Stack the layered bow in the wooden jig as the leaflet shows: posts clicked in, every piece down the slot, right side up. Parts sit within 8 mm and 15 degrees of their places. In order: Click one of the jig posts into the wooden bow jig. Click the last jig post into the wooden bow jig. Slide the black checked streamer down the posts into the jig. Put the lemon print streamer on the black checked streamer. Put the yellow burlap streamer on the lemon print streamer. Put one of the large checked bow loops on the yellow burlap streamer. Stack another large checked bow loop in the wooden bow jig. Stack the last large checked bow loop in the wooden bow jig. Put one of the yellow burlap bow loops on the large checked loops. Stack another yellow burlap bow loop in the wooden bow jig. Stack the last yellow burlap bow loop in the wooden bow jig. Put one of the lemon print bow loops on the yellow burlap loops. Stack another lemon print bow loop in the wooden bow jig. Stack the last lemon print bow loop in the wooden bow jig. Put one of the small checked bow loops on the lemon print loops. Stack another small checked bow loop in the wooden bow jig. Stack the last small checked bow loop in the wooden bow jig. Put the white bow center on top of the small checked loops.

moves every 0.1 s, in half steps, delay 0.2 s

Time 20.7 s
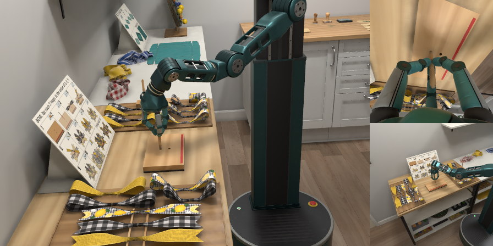C525 R459672596504600500597496474004t500490652i509505652m491505652e527623630

R502512500
R502510500
R500510500
R500510500
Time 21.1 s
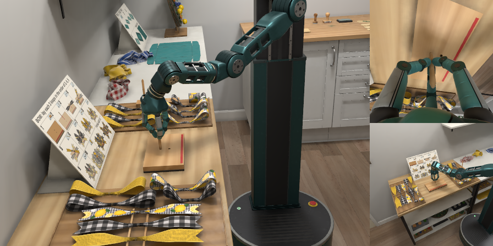C525 R459675596504600500597496474004t500490652i509505652m491505652e527624630

hold
hold
R498502500500500500500
hold
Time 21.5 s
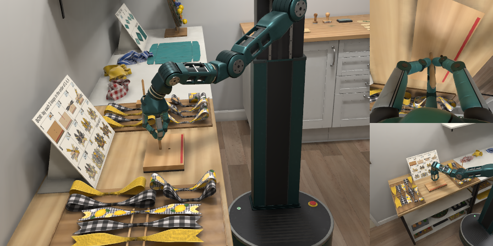C525 R459675596503600499597497475004t500490652i509505652m491505652e527624630

hold
hold
R500500500
hold
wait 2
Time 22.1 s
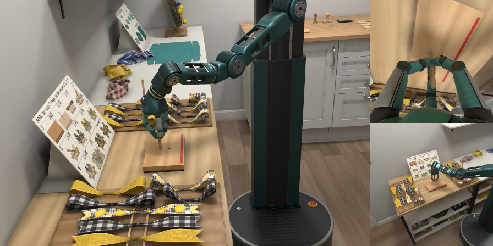C525 R459675596503600499597497475004t500490652i509505652m491505652e528624630

hold
R500500500
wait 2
Rt500509495i486492491m513493491
Rt500503498i495497497m505497497
Rt500499500i501500500m499500500
Rt500499500
Rt500498500i501501500m499501500
Rt500498500i502501500m498501500
Rt500495500i504503500m496503500
Rt500491500i508505500m492505500
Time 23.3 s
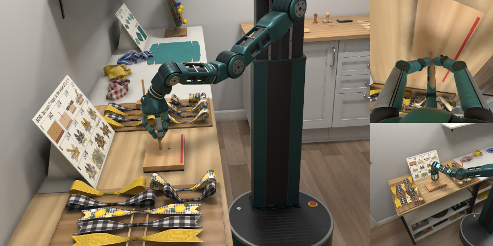C525 R459675596503600499597497475008t500488652i511506652m489507652e528624630

Ri507504500m493504500
hold
Rt500497500
hold
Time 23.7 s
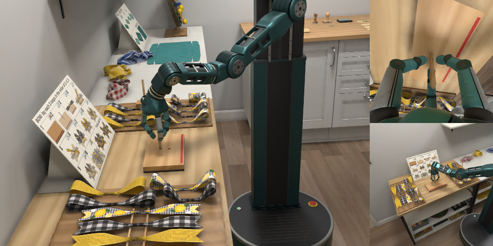C525 R459675596503600499597497475025t500480652i518510652m482510652e528624630

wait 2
R500484500
R500464502
R497436508500502500500
R491418517
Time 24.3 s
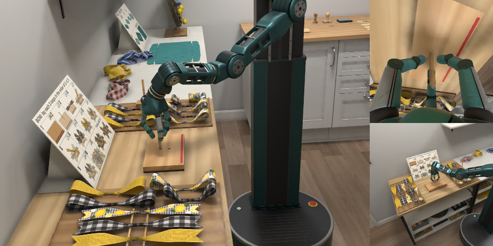C525 R459674596503600499597497474028t500478652i519511652m481511652e527624630

R475428543500504498500
R461454569500506498500t500501500i499500500m501499500
R449474591500506498500i497498499m504498499
R445482605498506498500t500505498i492495496m509495496
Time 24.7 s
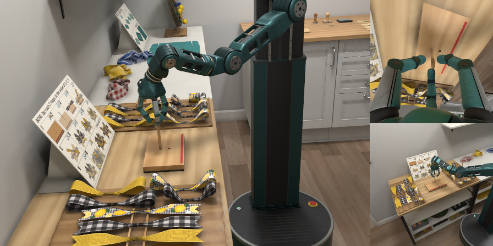C525 R457659600503600499596497473028t500478652i519511652m480512652e524620631

R448484613498508498500t500506498i491495496m509495496
R454484614500508500500t500499500i501500500m500500501
R460484613500508502500t500501500i500500501m501500500
R464484614500508502500t500496502i506504503m494504503
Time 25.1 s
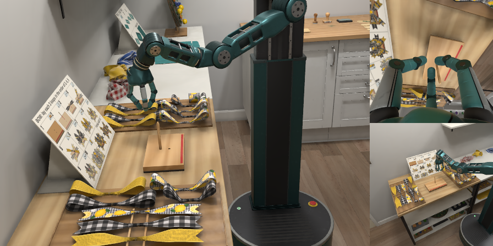C525 R446655621505600498595495468016t500481650i513508649m487508650e517617642

R467484618500508500500
R471484621502508500500
R477484622502508502500i502501501
R481482619500508502500
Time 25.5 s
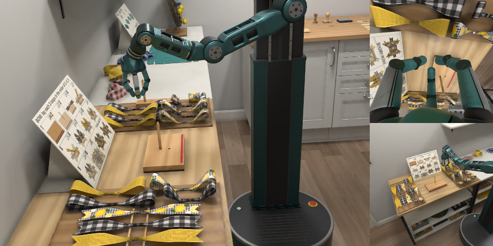C525 R437651646504600498593495463022t500479652i516509651m484509652e512615655

R487482621500508502500
R491482620502506502500
R497484623502506502500
R501486622502508502500
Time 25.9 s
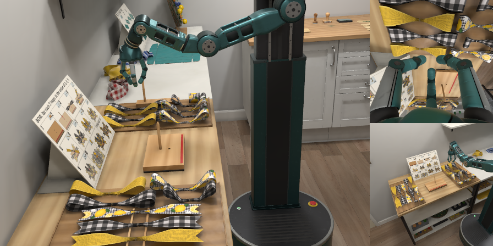C525 R433648672503600498590496457025t500479652i518511652m482510652e509613669

R507498623502508502500
R512514617502508502500
R514538601504506503500
R512554577502504502500
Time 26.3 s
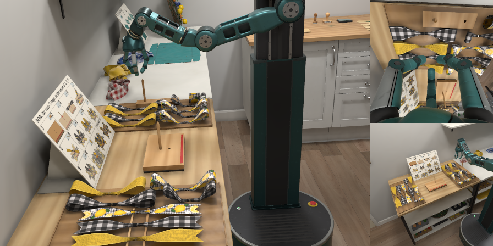C525 R433646698501600498588498453025t500479652i518511652m482510652e509612683

R507550544502504500500
R503534519
R502518502
hold
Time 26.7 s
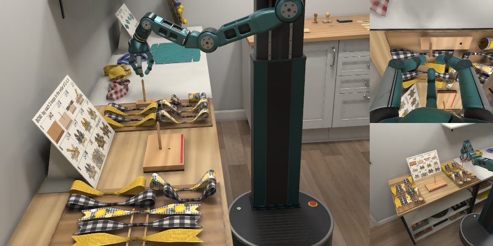C525 R435655715501600499586499449026t500478652i518511652m482510652e512617692

hold
hold
hold
R496506497
R496516497
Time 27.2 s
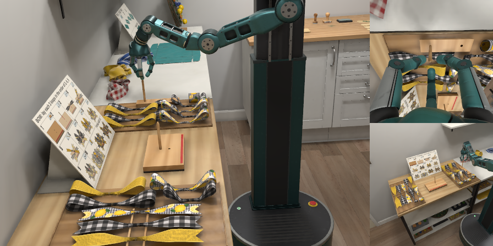C525 R435657715501600500586500449026t500478652i518511652m482510652e512618692

R496532497
R500544500
R500552500
R500554500500500502500
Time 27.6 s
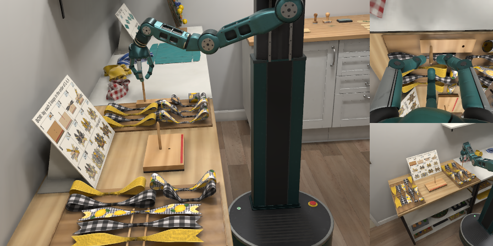C525 R435660715501600500586500449026t500478652i518511652m482510652e512618692

R500546500
R500536500t500502500i498499500m502499500
R500524500t500504500i496498500m504498500
R500514500t500504500
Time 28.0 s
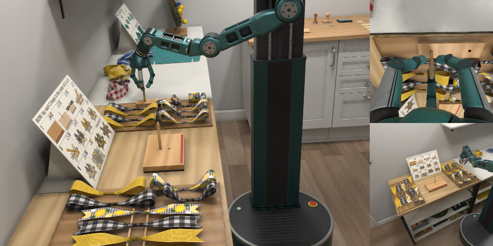C525 R435671715500600500586500449026t500478652i518511652m482510652e514622692

R500506500t500504500i496497500m504498500
Rt500504500i496497500m504498500
Rt500504500i496497500m504498500
Rt500504500i495497500m504498500
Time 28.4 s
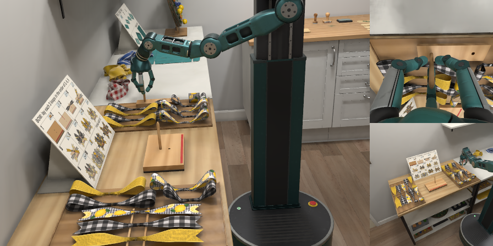C525 R435675715500600500586500449017t500483652i515509652m485508652e514622691

Rt500504500i495497500m504497500
Rt500504500i495497500m504497500
Rt500501500i498499499m502499499
Rt500503498i494497496m506497496
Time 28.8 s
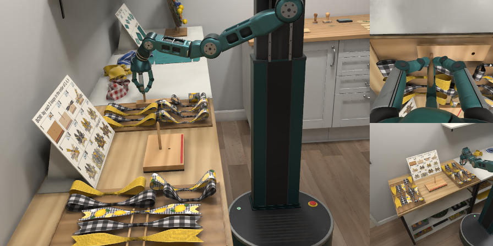C525 R435675715500600500586500449008t500487652i510506653m489506653e514623691

R500500500t500507496i490494493m510494493
R500490500t500512493i484491489m515491490
R500476500t500513492i483490488m517490489
R500446498t500513493
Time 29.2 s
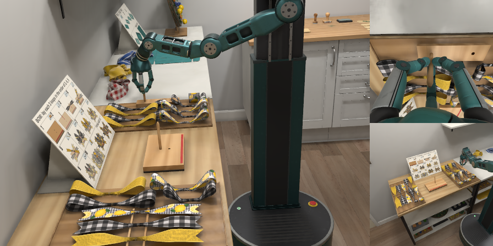C525 R435675715500600500586500449005t500488652i509505652m490506652e514623691

R499420492
R499420469498500498500i484491490m516491490
R497440441497500495500
R496468408497502493500
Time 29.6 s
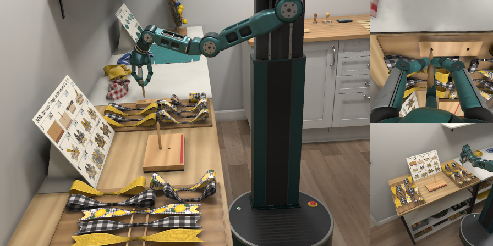C525 R435664714499600500586500449004t500489651i508505652m491505652e513620691

R498490384499504492500
R504498373499504492500
R508500372499506494500
R512500372499506494500
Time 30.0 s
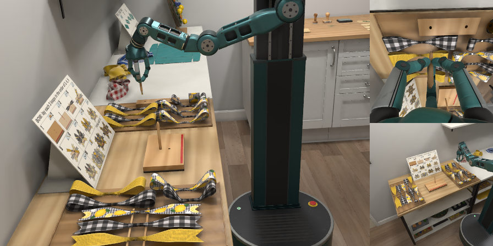C525 R434656697504600498585496448004t500489652i508505652m491505652e510617682

R518498373501506494500
R522496374501506496500
R528498375501508496500
R534498376502508498500
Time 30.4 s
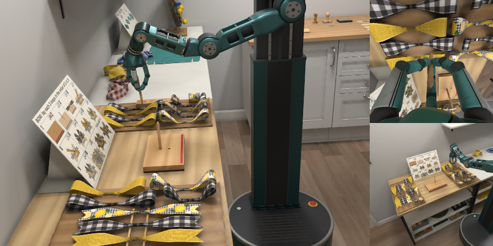C525 R437656669508600498583492444004t500489652i508505652m491505652e510616667

R537496378504508499500
R541494379504508501500
R545494380504508503500
R551494382504508503500
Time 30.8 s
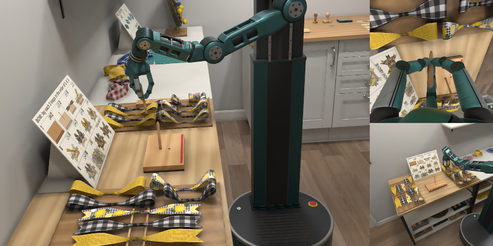C525 R443656643509600499579493439004t500489652i508505652m491505652e513616651

R557496383503510505500
R560504388503510507500
R563520393503510507500
R559542408503508507500
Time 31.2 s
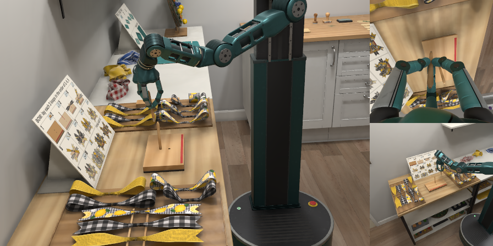C525 R454655618506600502575496434004t500489652i508505652m491505652e519615636

R550558429503506507500
R529554458
R511538483500502500500
R502518498
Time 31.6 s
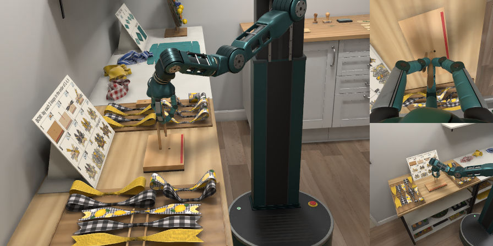C525 R466662598501600504571502430004t500489652i508505652m491505652e528618625

hold
R500500500i485490490m515490490
Ri485490490m515490490
R500498500500500502500i485490490m515490490
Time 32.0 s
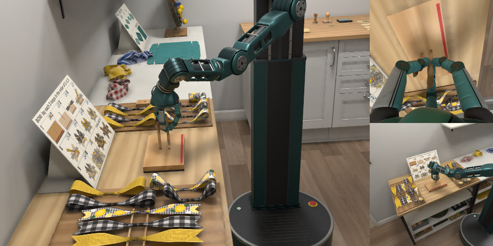C525 R468668596501600504570502429004t500489652i508505652m491505652e530619624

Ri485490490m515490490
Ri485490490m515490490
R500500500i485490490m515490490
R500504500498500500500i485490490m515490490
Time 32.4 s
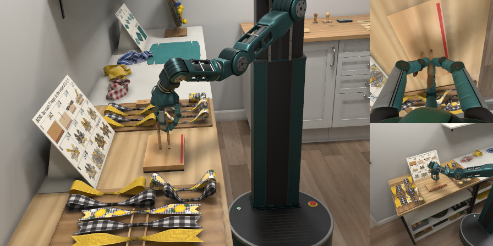C525 R468668596500600504570503429004t500489652i508505652m491505652e530620624

R500508502496500501500i485490490m515489490
R500510502i485490490m515489490
R500510502t500513493i485490490m515489490
R500506500i485490490m515489490
